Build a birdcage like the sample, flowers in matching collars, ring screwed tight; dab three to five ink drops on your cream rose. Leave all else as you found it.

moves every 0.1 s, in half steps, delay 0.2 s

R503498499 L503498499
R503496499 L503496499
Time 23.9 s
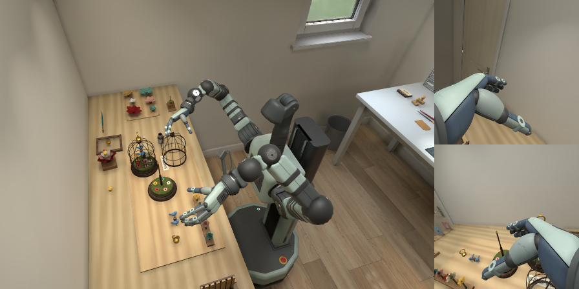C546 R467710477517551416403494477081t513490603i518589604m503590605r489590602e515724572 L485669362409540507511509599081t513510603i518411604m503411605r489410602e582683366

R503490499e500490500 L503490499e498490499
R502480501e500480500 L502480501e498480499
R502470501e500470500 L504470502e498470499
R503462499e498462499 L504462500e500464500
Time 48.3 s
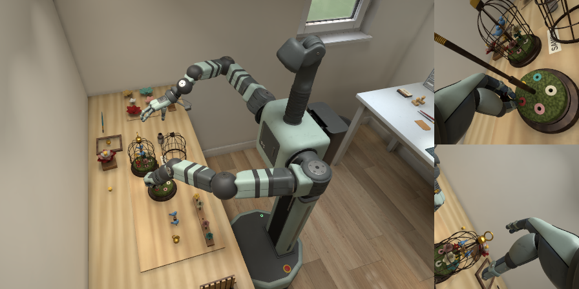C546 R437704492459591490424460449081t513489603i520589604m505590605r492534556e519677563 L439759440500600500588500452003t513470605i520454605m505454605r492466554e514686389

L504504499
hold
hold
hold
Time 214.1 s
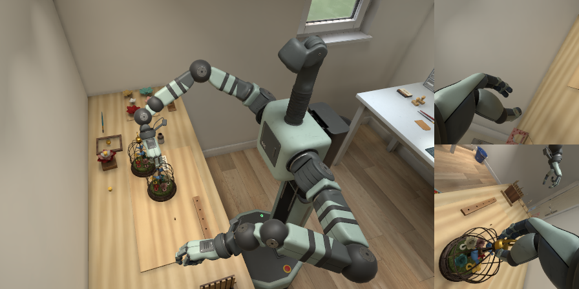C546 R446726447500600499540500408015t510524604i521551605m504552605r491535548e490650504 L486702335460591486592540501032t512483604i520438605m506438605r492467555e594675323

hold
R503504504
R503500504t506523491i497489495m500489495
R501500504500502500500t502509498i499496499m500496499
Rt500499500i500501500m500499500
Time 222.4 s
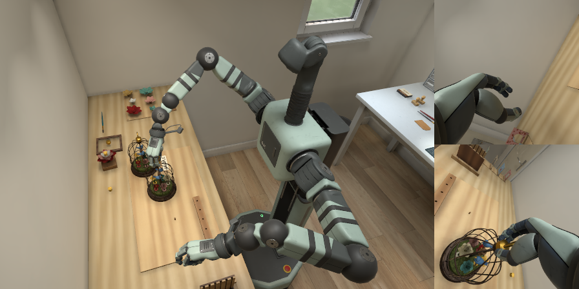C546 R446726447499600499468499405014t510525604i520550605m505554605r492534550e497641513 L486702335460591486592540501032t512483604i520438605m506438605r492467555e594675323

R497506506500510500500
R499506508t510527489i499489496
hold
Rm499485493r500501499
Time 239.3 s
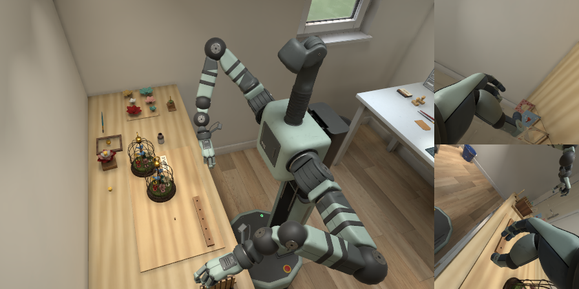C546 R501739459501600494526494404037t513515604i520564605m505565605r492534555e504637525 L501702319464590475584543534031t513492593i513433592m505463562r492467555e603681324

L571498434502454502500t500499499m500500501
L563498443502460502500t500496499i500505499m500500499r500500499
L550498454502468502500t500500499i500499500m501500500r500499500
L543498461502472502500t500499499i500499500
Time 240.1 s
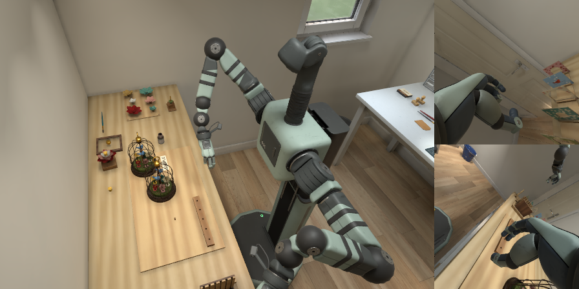C546 R500739459501600494526494404037t513515604i520564605m505565605r492534555e504637525 L526702295477590464552543574025t513487590i513435591m506463562r492466556e611685326

Re500500500 L522496483500486500500e506478503
L523496481500486502500e504476502
L523496481500486502500e504482502
L522498483502486502500e503480504
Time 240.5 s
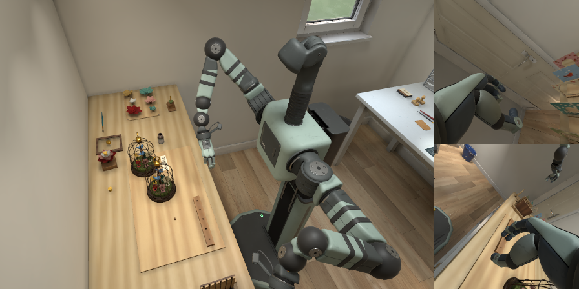C546 R500739459501600494526494404037t513515604i520564605m505565605r492534555e504637525 L531702290481591462543542580025t513487590i513435591m505463563r492466556e613680327

L518498488500490500500e502486502
hold
L504498500500498500500
L502498502
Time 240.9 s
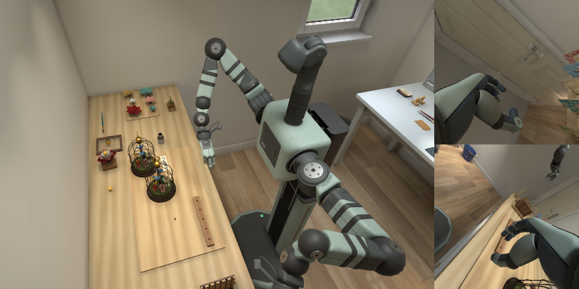C546 R500739459501600494526494404037t513515604i520564605m505565605r492534555e504637525 L534702287484591461536542583025t513487590i513435591m505463563r492466556e614676328

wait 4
L501498504
hold
hold
hold
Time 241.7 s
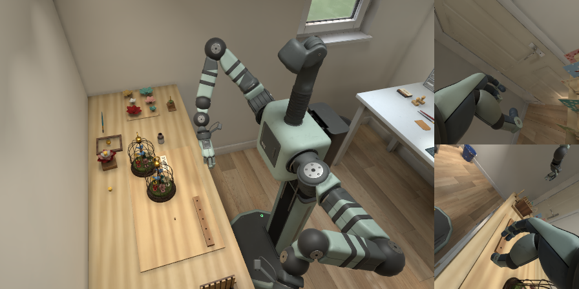C546 R500739459501600494526494404037t513515604i520564605m505565605r492534555e505637525 L534702287484591461535542584025t513487590i513435591m505463563r492466556e614676328

B501496495
B502486480
R499500506 B502474462
B503463448
B504457441
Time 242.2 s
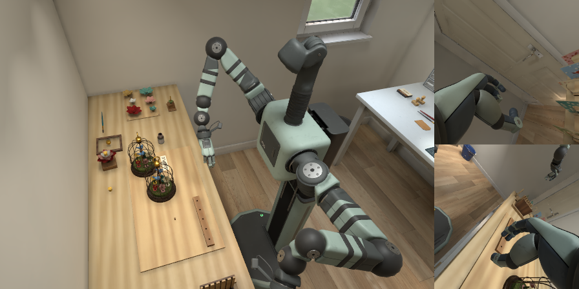C546 R500739462501600494524494403037t513515604i520564605m505565605r492534555e505637529 L530703289483591462537542583025t513487590i513435591m505463563r492466556e610676329

B504457440
B503463447
R507496491500500500500 B502473461
B501486479
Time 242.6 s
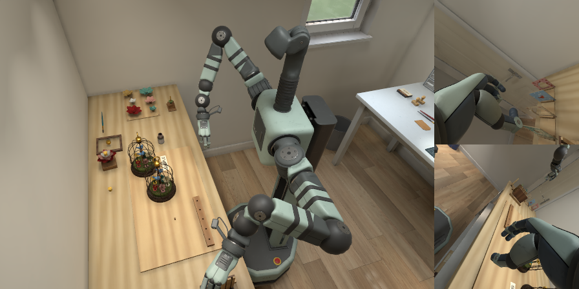C546 R496740496500600493507493400037t513515604i520564605m505565605r492534555e514637559 L496702320477591465551542575025t513487590i513435591m505463563r492466556e582676344

B502493489
R502498490 B505488481
B510476463
B513465448
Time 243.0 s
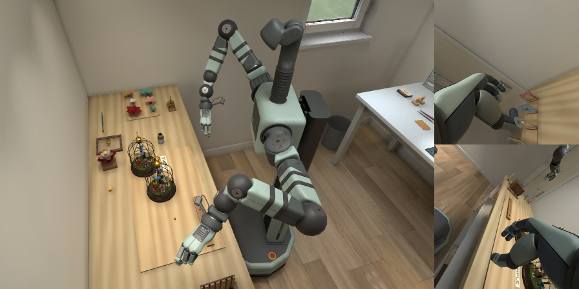C546 R498739510499600493499493400037t513515604i520564605m505565605r492534555e519637572 L484702335474591467556542571025t513487590i513435591m505463563r492466556e571676352

B515460440
B515459440
B513465448
B509475463
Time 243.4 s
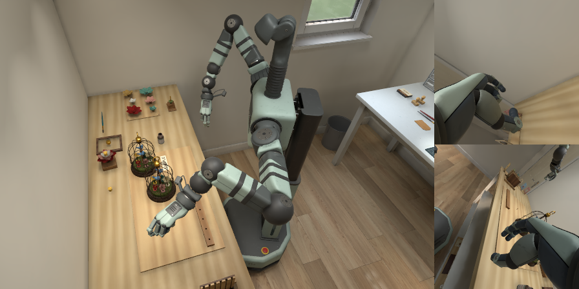C546 R497740534499600493485493401037t513515604i520564605m505565605r492534555e528638593 L458702363469591472566542562025t513487590i513435591m505463563r492466556e547677368

B505488481
B504494489
B508490480
B516479462
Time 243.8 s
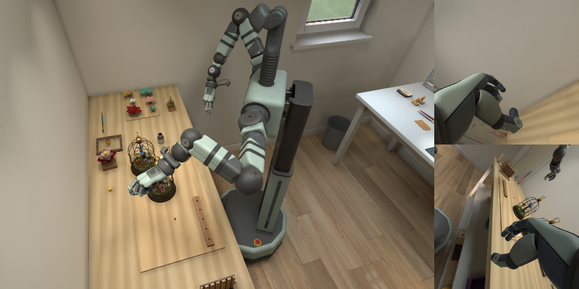C546 R500739556498600493473492404037t513515604i520564605m505565605r492534555e537637610 L442701391466591474573542554025t513487590i513435591m505463563r492466556e531676384

B523470447
B526465440
B525465441
B522470449
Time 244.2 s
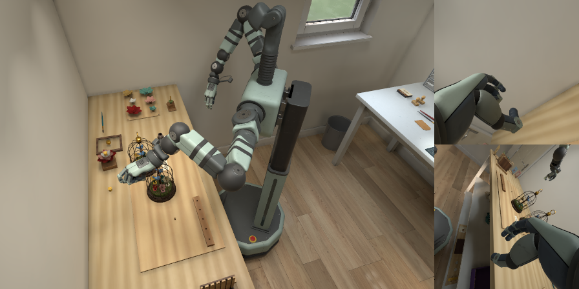C546 R502739569497600494464494407037t513515604i520564605m505565605r492534555e544637622 L427703410464591479578542547025t513487590i513435591m505463563r492466556e514676398

B516479463
B507490481
B504496489
B511492480
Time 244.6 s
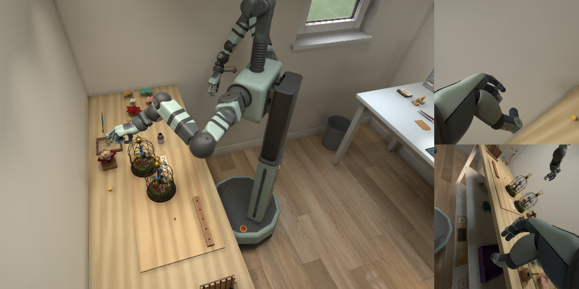C546 R507740598496600493450492414037t513515604i520564605m505565605r492534555e557637640 L408702453461591483584542534025t513487590i513435591m505463563r492466556e493676423

B521484462
B529476446
B533472439
B533472440
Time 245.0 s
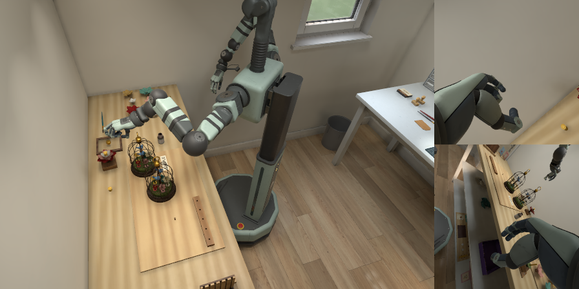C546 R510738603496600496444494417037t513515604i520564605m505565605r492534555e562637646 L401703464460591488586542529025t513487590i513435591m505463563r492466556e484676434

B528477448
B520484463
B510492481
B506497489
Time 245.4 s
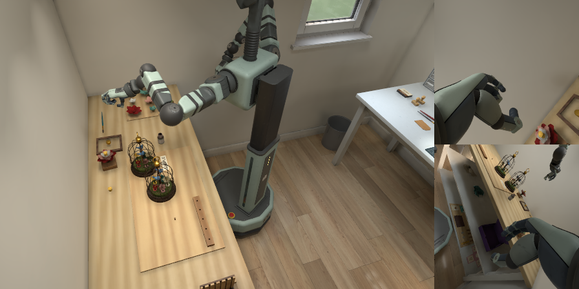C546 R517740633495600494430492429037t513515604i520564605m505565605r492534555e576637661 L386702516459591493590542512025t513487590i513435591m505463563r492466556e462676466

B513495480
B525490462
B535484447
B540482439
